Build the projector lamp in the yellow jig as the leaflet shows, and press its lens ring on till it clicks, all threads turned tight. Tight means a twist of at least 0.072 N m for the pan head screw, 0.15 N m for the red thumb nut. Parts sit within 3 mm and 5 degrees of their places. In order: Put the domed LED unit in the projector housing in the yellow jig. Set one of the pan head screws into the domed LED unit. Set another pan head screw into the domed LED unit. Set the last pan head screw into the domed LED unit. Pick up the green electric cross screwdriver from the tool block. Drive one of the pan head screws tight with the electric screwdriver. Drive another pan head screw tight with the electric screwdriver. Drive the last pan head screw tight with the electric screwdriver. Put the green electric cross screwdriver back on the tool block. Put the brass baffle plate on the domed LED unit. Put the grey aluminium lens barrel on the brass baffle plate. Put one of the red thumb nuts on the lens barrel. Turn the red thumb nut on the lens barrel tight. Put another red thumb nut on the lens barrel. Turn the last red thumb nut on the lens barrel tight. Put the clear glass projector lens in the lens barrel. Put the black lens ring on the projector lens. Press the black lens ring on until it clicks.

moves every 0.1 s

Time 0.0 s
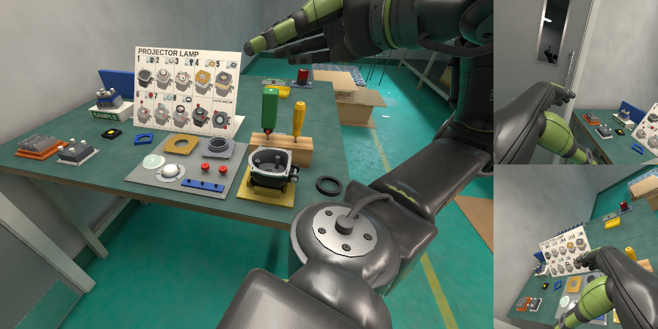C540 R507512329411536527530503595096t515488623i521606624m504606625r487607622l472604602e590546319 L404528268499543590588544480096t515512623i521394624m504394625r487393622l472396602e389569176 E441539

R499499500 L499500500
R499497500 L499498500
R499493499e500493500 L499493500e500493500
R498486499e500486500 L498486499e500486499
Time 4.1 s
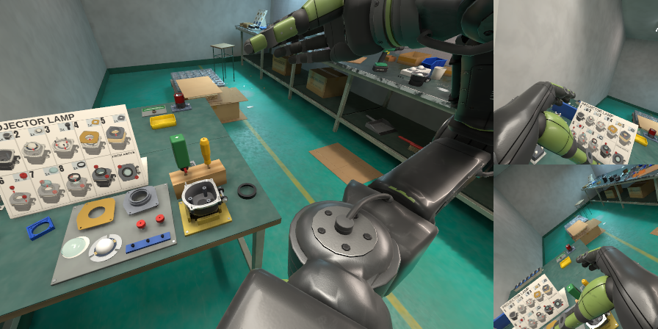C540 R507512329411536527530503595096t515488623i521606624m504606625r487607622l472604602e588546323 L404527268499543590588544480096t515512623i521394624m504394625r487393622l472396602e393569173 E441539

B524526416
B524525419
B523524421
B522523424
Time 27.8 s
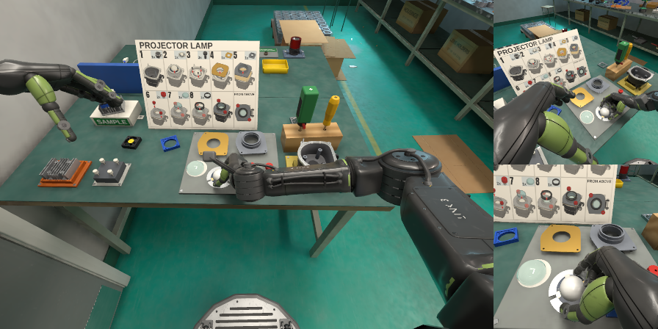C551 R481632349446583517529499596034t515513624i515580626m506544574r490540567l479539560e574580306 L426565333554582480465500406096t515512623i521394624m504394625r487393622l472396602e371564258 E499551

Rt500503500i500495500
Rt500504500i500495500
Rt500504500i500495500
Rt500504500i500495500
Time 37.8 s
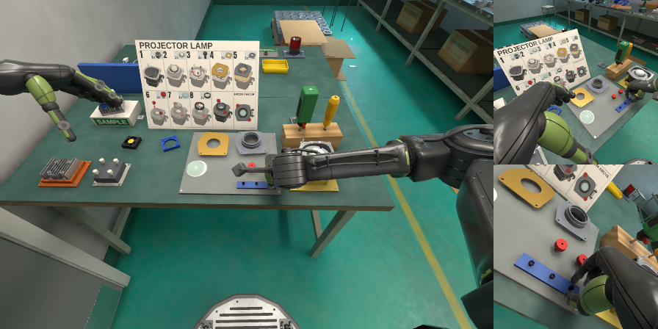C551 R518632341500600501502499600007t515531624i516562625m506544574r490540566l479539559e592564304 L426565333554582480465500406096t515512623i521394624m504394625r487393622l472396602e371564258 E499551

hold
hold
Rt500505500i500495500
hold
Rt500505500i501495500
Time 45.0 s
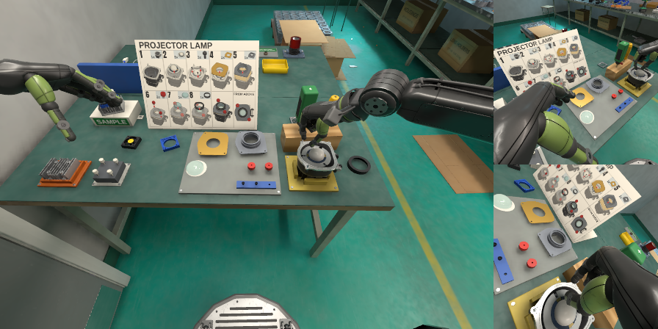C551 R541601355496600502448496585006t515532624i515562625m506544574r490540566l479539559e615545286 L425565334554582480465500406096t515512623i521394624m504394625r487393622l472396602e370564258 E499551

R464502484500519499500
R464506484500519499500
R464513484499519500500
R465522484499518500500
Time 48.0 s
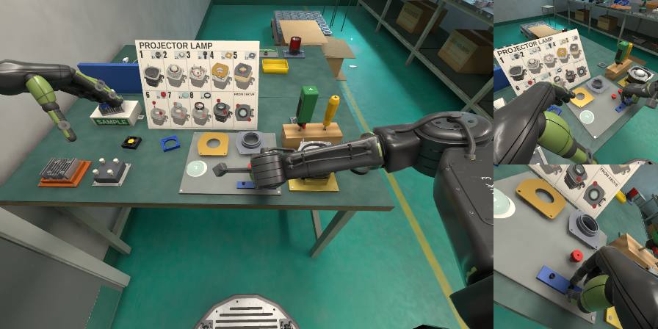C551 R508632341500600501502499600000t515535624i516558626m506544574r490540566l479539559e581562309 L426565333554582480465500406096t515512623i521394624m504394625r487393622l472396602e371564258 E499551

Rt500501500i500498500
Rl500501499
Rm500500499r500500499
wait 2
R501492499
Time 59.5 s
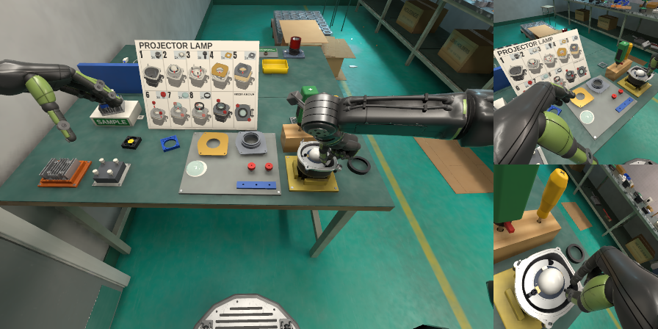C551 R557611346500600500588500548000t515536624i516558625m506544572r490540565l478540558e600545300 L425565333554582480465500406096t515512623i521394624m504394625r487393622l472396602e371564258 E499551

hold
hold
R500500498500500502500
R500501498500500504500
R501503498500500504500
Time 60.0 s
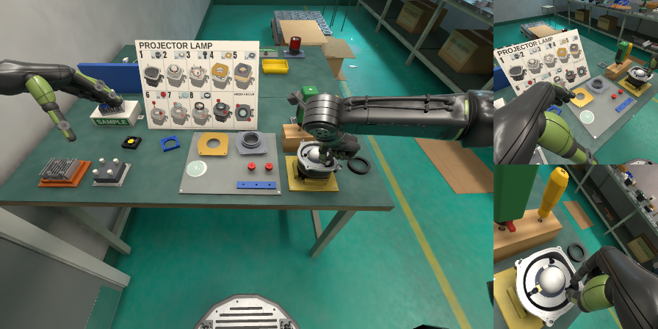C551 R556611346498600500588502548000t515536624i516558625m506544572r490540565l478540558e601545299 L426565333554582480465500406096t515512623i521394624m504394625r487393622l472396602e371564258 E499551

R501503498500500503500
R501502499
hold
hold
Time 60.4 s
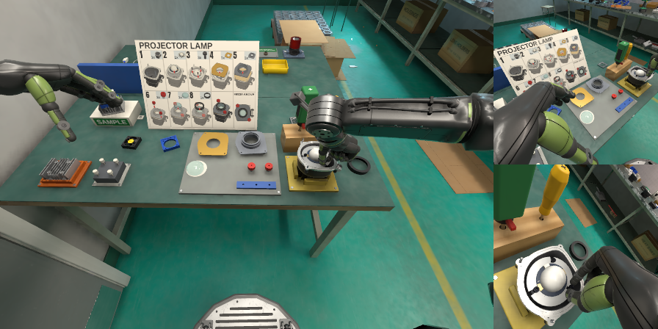C551 R556612346495600500588504548000t515536624i516558625m506544572r490540565l478540558e602546299 L425565333554582480465500406096t515512623i521394624m504394625r487393622l472396602e371564258 E499551

hold
R501500499
R501501499
hold
R501501499
hold
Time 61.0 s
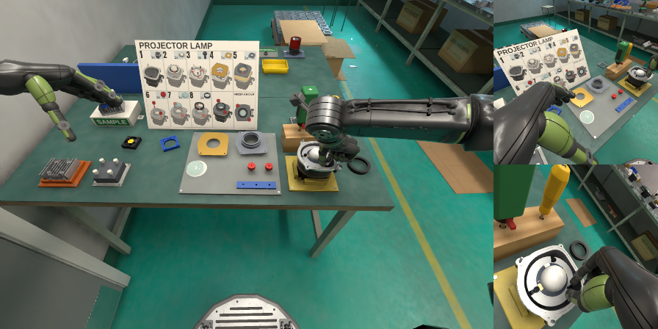C551 R556613346495600500588504548000t515536624i516558625m506544572r490540565l478540558e602546299 L425565333554582480465500406096t515512623i521394624m504394625r487393622l472396602e371564258 E499551

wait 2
Rt500501500i500499500
Rt500501500i500499500
Rt500498500i500502500
Rt500495500i499505500
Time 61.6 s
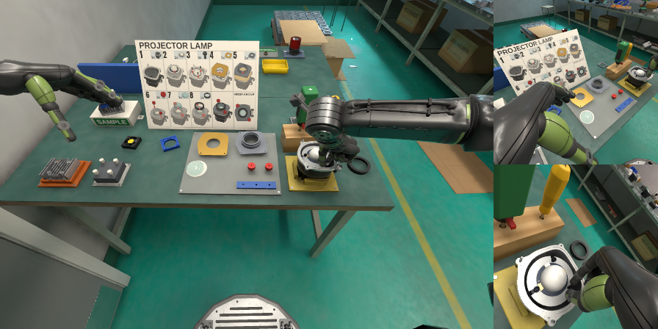C551 R556613346495600500588504548001t515535625i516558625m506544572r490540565l478540558e602546299 L425565333554582480465500406096t515512623i521394624m504394625r487393622l472396602e371564258 E499551

Rt500493500i499506500m500500501
Rt500495500r500500501l500500501
Rm500500501
Rm500499501
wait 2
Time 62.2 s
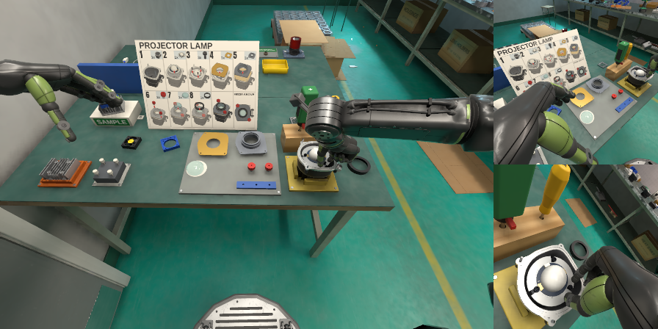C551 R556613346495600500588504548009t515529625i515564625m506543574r490540566l478540559e602546299 L425565333554582480465500406096t515512623i521394624m504394625r487393622l472396602e371564258 E499551

R501496499
R501490499
R501483499
R501477499
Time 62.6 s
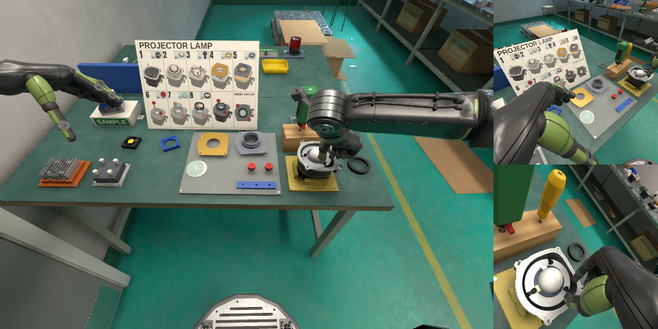C551 R556608346495600500588504548009t515529625i515564625m506543574r490540566l478540559e602545298 L425565333554582480465500406096t515512623i521394624m504394625r487393622l472396602e371564258 E499551

R500476500
R500480499
R501487499
R501494499
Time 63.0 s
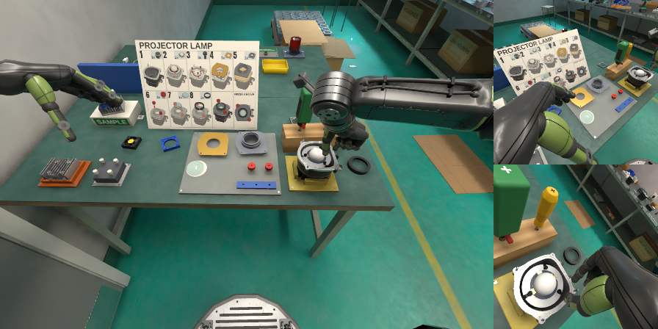C551 R556601346495600500588504548009t515529625i515564625m506543574r490540566l478540559e603542298 L425565333554582480465500406096t515512623i521394624m504394625r487393622l472396602e371564258 E499551

hold
hold
hold
R496502503500495499500t500502500i500499500e495496503
R490504507500490499500t501507498i501494498m500500499e493498505
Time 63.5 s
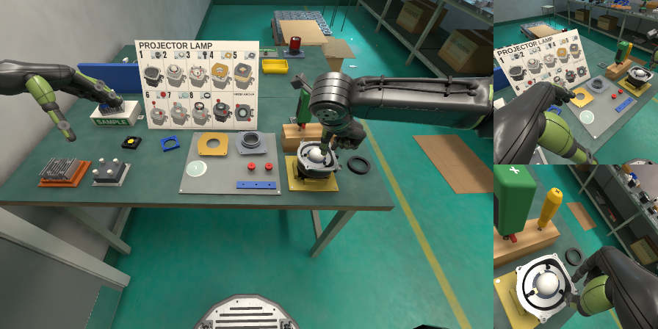C551 R555602347496600500585503552008t515530625i515563625m506543574r490540566l478540559e602541298 L425565333554582480465500406096t515512623i521394624m504394625r487393622l472396602e370564258 E499551

R485505511501486499500t500502500i500499500m499500500l501499500e492501506
R483506512501483498500
R482507512500482498500m500500501
R483507512500483498500t500499500
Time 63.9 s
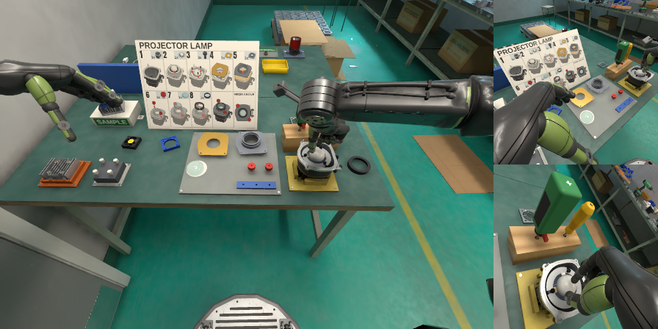C551 R547605353499600499570501572006t515532625i515562625m506543574r490540566l479539559e598542301 L426565333554582480465500406096t515512623i521394624m504394625r487393622l472396602e371564258 E499551

R487510509501487499500
R493512505501492500500
R498511501
R501508499
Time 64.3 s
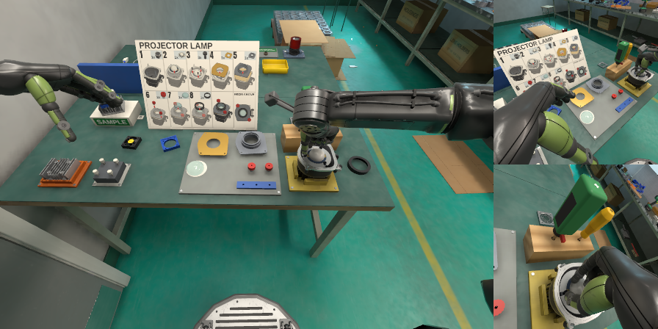C551 R544610355500600500562500578006t515531624i515562625m506543575r490540566l479539559e596544302 L426565333554582480465500406096t515512623i521394624m504394625r487393622l472396602e371564258 E499551

R501504499
hold
R501499499
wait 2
R501500499500499500500
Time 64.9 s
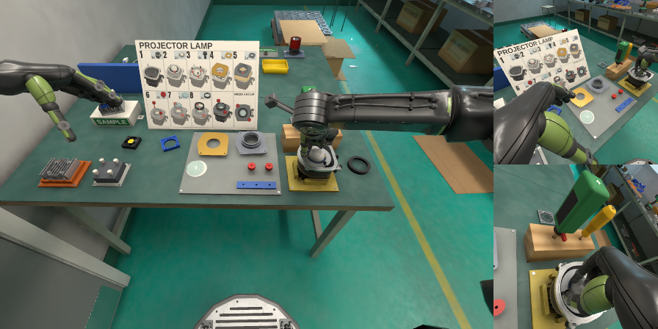C551 R544610355500600500562500578007t515531624i515562625m506543575r490540566l479539559e596545303 L426565333554582480465500406096t515512623i521394624m504394625r487393622l472396602e371564258 E499551

R500500498
hold
R501499498
hold
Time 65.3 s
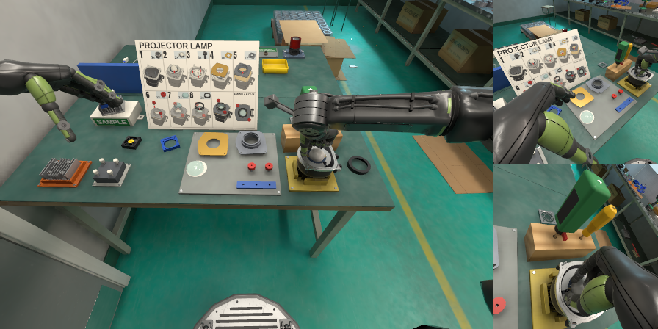C551 R544611355500600500562500579007t515531624i515562625m506543575r490540566l479539559e596545303 L426565333554582480465500406096t515512623i521394624m504394625r487393622l472396602e371564258 E499551

R502499499
R502499499
hold
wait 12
R502499498
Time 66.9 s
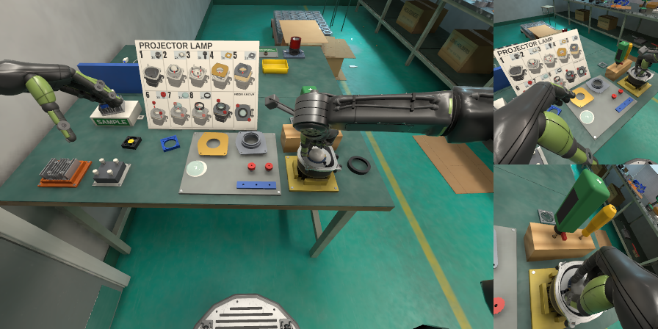C551 R544611355500600500562500579007t515531624i515562625m506543575r490540566l479539559e596545302 L426565333554582480465500406096t515512623i521394624m504394625r487393622l472396602e371564258 E499551

hold
hold
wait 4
R500494500
R498488501
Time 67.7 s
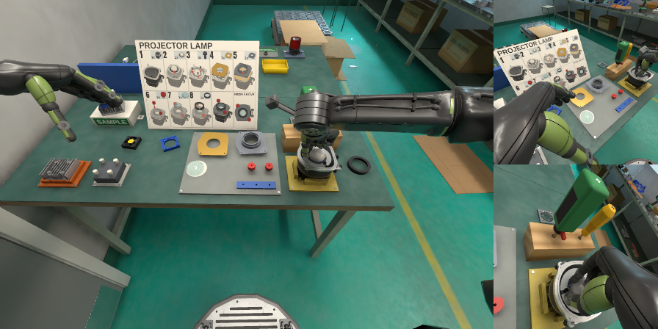C551 R545610355500600500562500579007t515531624i515562625m506543575r490540566l479539559e597545302 L426565333554582480465500406096t515512623i521394624m504394625r487393622l472396602e371564258 E499551

R498485501e499491500
R500486500e500490499
R501491499
R501496499
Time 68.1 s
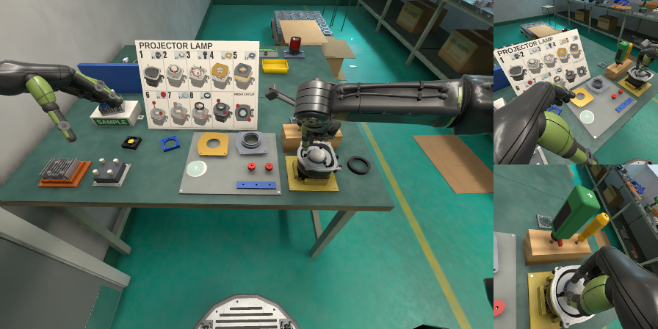C551 R544605355500600500562500579007t515531624i515562625m506543575r490540566l479539559e596541302 L426566333554582480465500406096t515512623i521394624m504394625r487393622l472396602e371564258 E499551

hold
hold
R505500494501503500500
R510500489501507500500
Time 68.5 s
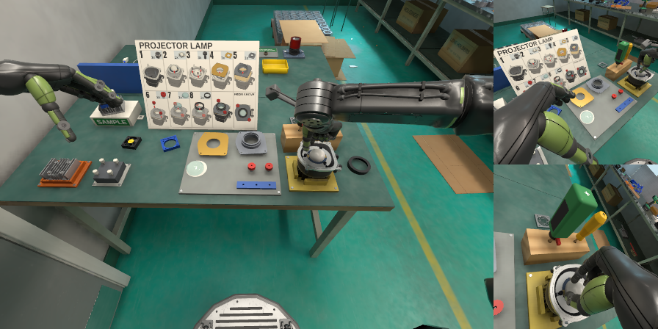C551 R545605354500600501564499577007t515531624i515562625m506543575r490540566l479539559e597541302 L426565333554582480465500406096t515512623i521394624m504394625r487393622l472396602e371564258 E499551

R515501485500511500500
R517501484499512501500
R518501483500512501500
R517501483500512500500
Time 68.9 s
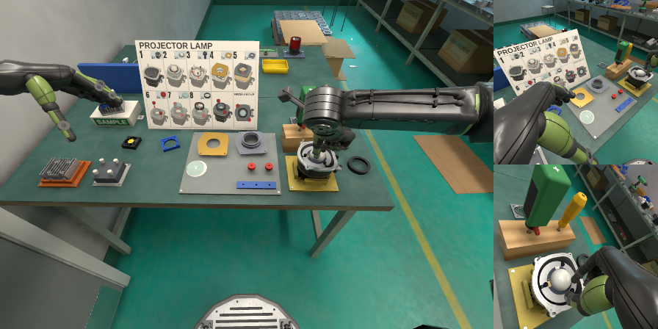C551 R552606347499600501576500564007t515531624i515562625m506543575r490540566l479539559e600542299 L426565333554582480465500406096t515512623i521394624m504394625r487393622l472396602e371564258 E499551

R513506487500509500500
R507510493499505500500
R503510497499503500500
R501508498
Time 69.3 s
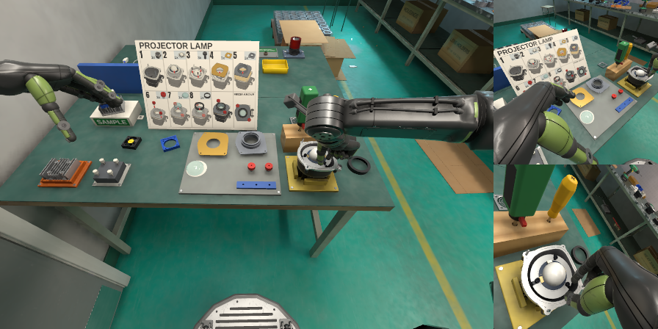C551 R554610344499600500581501558007t515531624i515562625m506543575r490540566l479539559e602545299 L425565334554582480465500406096t515512623i521394624m504394625r487393622l472396602e371564258 E499551

hold
hold
hold
R500500500
R499500501501499500500
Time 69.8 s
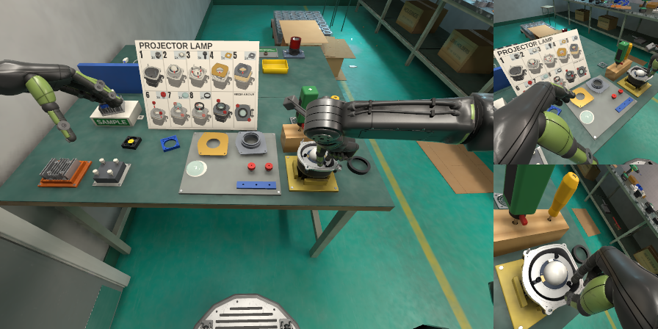C551 R554610345499600500581501558007t515531624i515562625m506543575r490540566l479539559e601545299 L425565333554582480465500406096t515512623i521394624m504394625r487393622l472396602e371564258 E499551

R499500502
R499500501e497497502
R499500501500500499500
R499500501
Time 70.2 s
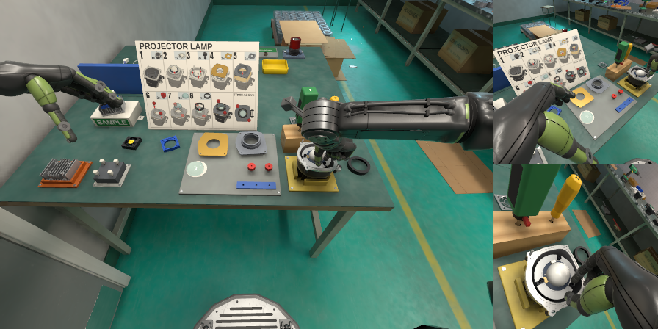C551 R553611346500600500581500559007t515531624i515562625m506543575r490540566l479539559e600545300 L426566333554582480465500406096t515512623i521394624m504394625r487393622l472396602e370564258 E499551

R499500501
hold
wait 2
R500499500
hold
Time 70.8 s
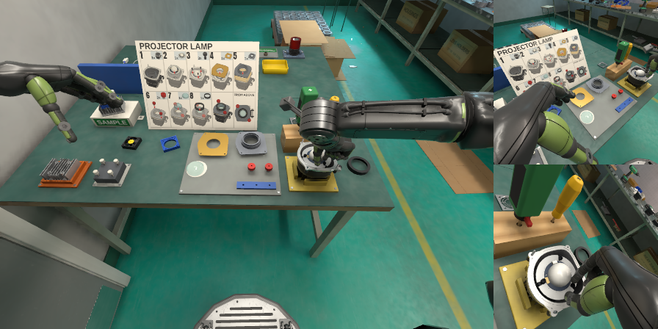C551 R553611346500600500581500559007t515531624i515562625m506543575r490540566l479539559e599545300 L425566333554582480465500406096t515512623i521394624m504394625r487393622l472396602e370564258 E499551

hold
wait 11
R501499500
hold
hold
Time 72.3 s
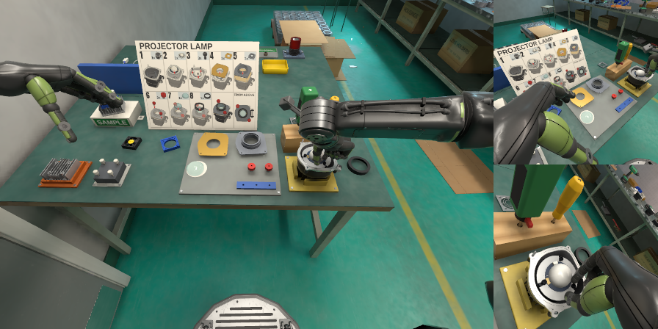C551 R552611346500600500581500559007t515531624i515562625m506543575r490540566l479539559e599545300 L425566333554582480465500406096t515512623i521394624m504394625r487393622l472396602e370564258 E499551

R500499499
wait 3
R502494498
R503488497
R503485497
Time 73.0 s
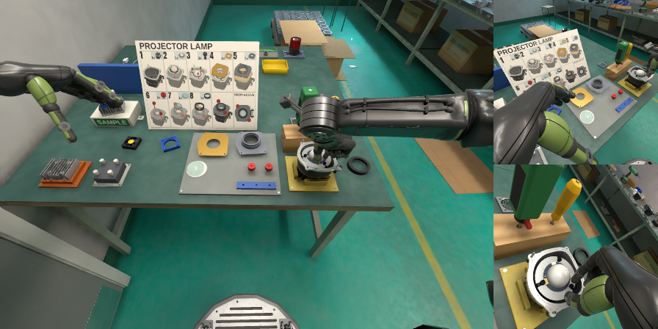C551 R553609346500600500581500559007t515531624i515562625m506543575r490540566l479539559e600544300 L426566333554582480465500406096t515512623i521394624m504394625r487393622l472396602e371564258 E499551

R502486498
R501491498
R501496499
hold
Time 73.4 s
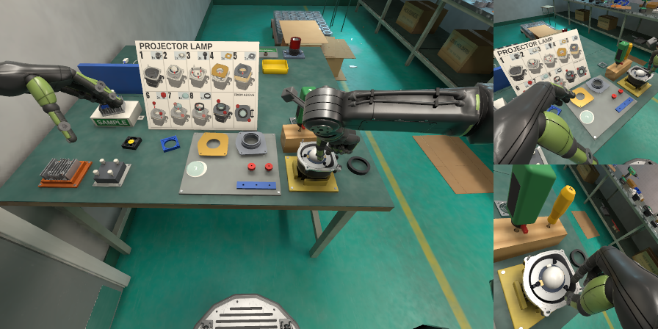C551 R553605346500600500581500559007t515531624i515562625m506543575r490540566l479539559e601543299 L425566333554582480465500406096t515512623i521394624m504394625r487393622l472396602e371564258 E499551

hold
R501496499
R501492499
R501490499
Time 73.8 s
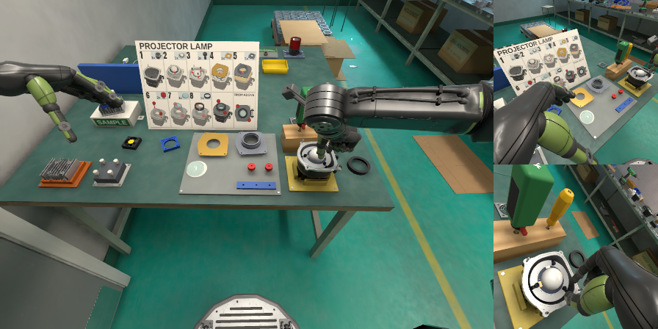C551 R553603346500600500581500559007t515531624i515562625m506543575r490540566l479539559e601542299 L425566333554582480465500406096t515512623i521394624m504394625r487393622l472396602e370564258 E499551

R501491499
R501494499
hold
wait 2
Rt500499501i500502501
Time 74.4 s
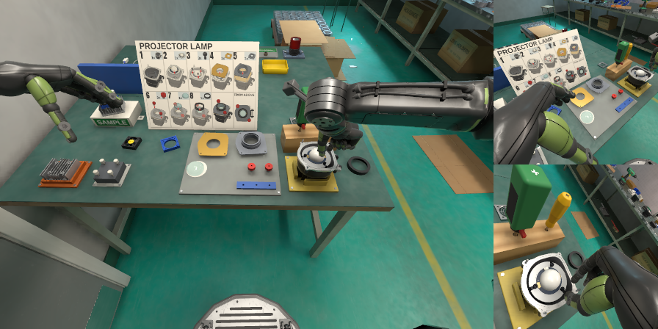C551 R553602346500600500581500559007t515531624i515562625m506543575r490540566l479539559e601541299 L425566333554582480465500406096t515512623i521394624m504394625r487393622l472396602e370564258 E499551

Rt500490502i500513502m499501509r500499505l500500501
Rt500475502i502527502m498514534r499501525l501498514
Rt500464499i502535499m497537547r496528551l499510538
Rt500466497i505530497m498557539r496561549l493541547
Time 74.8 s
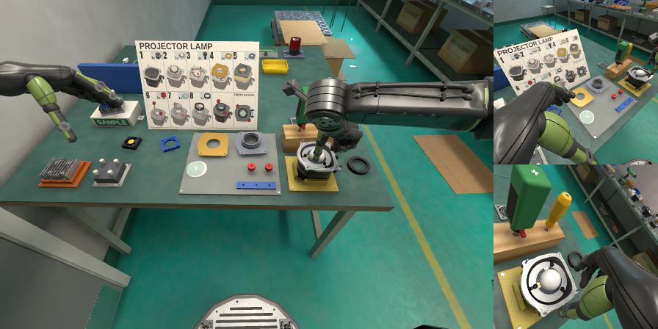C551 R553602346500600500581500559062t515503626i517595627m504565617r488550607l479540587e601541299 L425566333554582480465500406096t515512623i521394624m504394625r487393622l472396602e371564258 E499551

Rm500544517r498561529l491562529
Rm501526502r501536506l494554505
Rm500512499r501516498l499525495
Ri501503499r500508498l501508496
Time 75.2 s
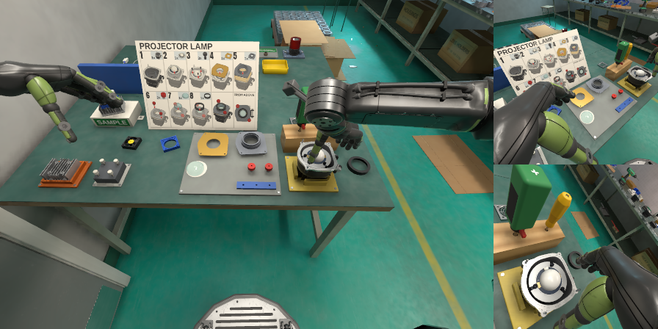C551 R553602346500600500581500559096t515488623i520603625m504604625r488603622l472600605e601541299 L425566333554582480465500406096t515512623i521394624m504394625r487393622l472396602e370564258 E499551

Rm500504500l500504498
Rr500502500l500503499
hold
Rl500501499
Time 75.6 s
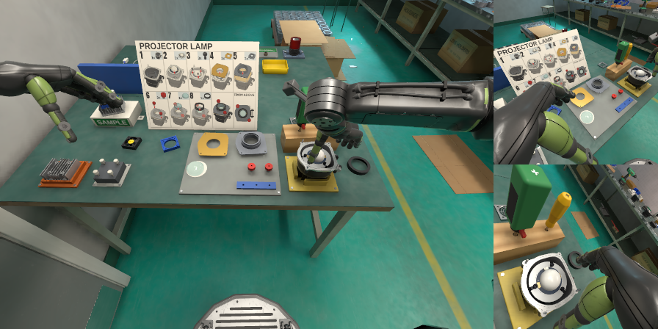C551 R553602346500600500581500559096t515488623i521605625m504606625r487607622l472603603e601541299 L425566333554582480465500406096t515512623i521394624m504394625r487393622l472396602e370564258 E499551

hold
hold
hold
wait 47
R500496500504501501500t500517502i500488501m500488500r500488500l500489505
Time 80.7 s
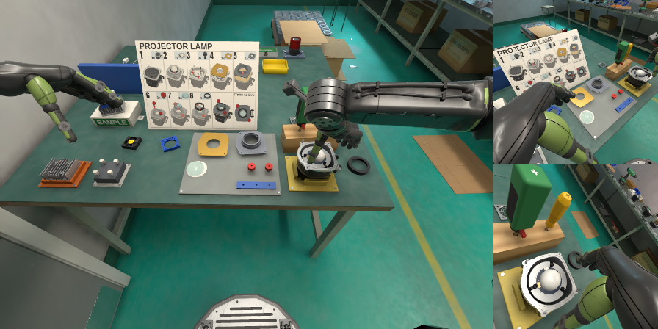C551 R553601346500600501581499559096t515488623i521605625m504606625r487606622l473601604e601541299 L425566333554582480465500406096t515512623i521394624m504394625r487393622l472396602e371564258 E499551

R500493502509503503500
R499488505514505505500i500488500m500488500r500489500l500489504e504496496
R498485506518506506500t500509499i500491499m500488500r500489500
R497482508521507506500t500504500i500498500m500498500r500493500l500501500
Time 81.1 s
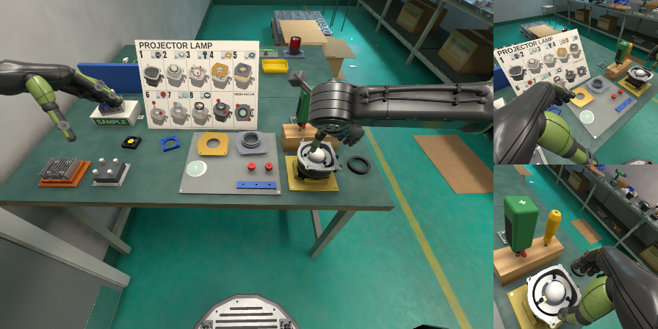C551 R552596349494597524585493552067t515507625i521588625m504589625r487590622l473588609e602540297 L425565333554582480465500406096t515512623i521394624m504394625r487393622l472396602e371564258 E499551

R497481509523508507500t501525497i500487500m500492499r500493500l500499500
R497483509524509508500t500506500i500496500m500498500
R497484509525509508500t502525496i500484499m500491499
R496486510525509508500t499488501i500503500m500499501e495505505
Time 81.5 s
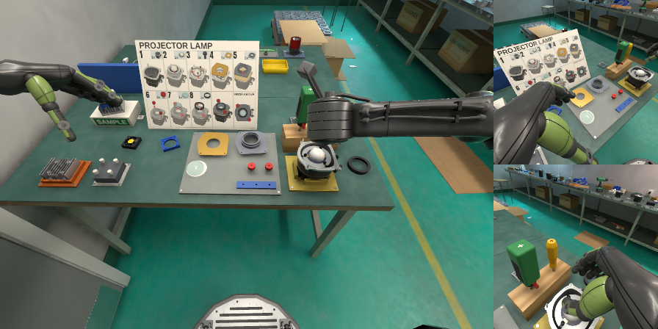C551 R550588355490581557592486536039t516526623i521577625m504583625r488586622l473587609e603542298 L425565334554582480465500406096t515512623i521394624m504394625r487393622l472396602e371564258 E499551

R496489510525509508500e492505507
R495492510525508508500t499483501m500502500e489514509
R495494510525508508500e492535509
R495497511525509508500e491555506
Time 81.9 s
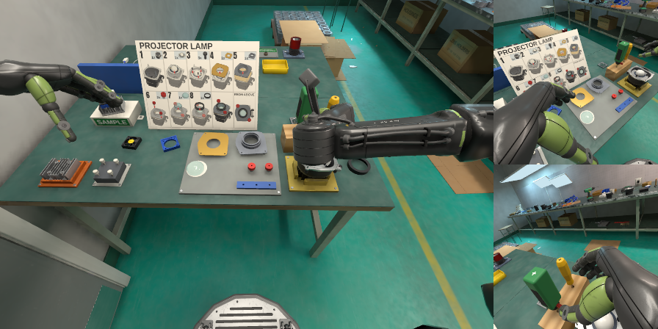C551 R548584361491554584597487519060t515509625i521584626m504584625r488585622l473587609e599549301 L426565334554582480465500406096t515512623i521394624m504394625r487393622l472396602e371564258 E499551

R495500511523508508500e489566501
R490499509518504506500e488575492
R497500504512503504500e485581481
R506501501508505502500e487564479
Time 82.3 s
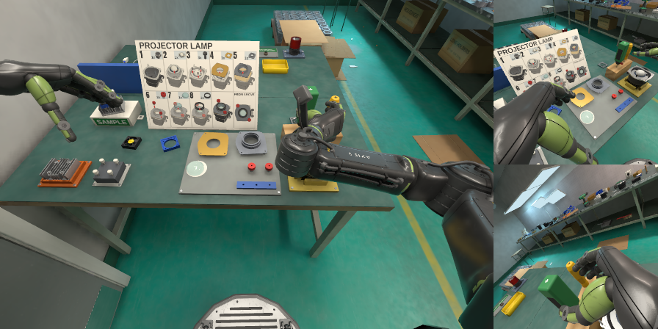C551 R545583365494533594599491509060t515509624i521584626m504584625r488585622l473587609e594580298 L426566333554582480465500406096t515512623i521394624m504394625r487393622l472396602e371564258 E499551

R507501501507505501500e490535487
R503500502507504502500e492516495
R500501503508503502500
R499501504509503502500e491512497
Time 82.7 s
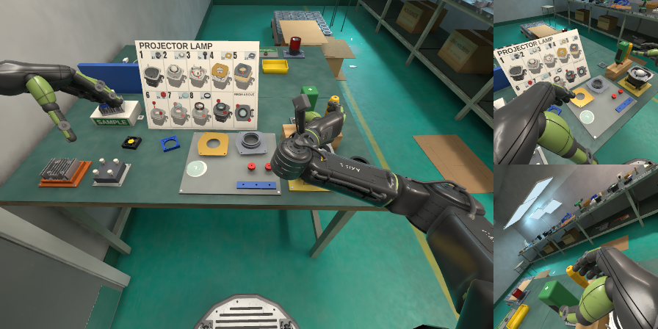C551 R546584366499522598600493503060t515509624i521584626m504584625r488585622l473587609e590590294 L426566334554582480465500406096t515512623i521394624m504394625r487393622l472396602e371564258 E499551

R498501507513504504500e484520495
R497502508516506506500e479526493
R497502506514505505500e479523493
R499501504510504503500e484517493
